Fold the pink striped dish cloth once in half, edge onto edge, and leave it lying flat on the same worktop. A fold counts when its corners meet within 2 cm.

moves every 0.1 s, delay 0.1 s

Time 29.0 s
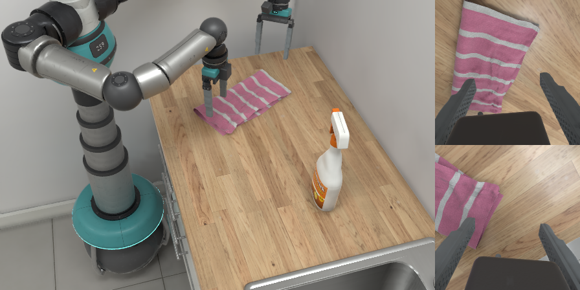C547 R500730506503600499458500409080e448681463 L544727558494595470591492459080e491666615

done
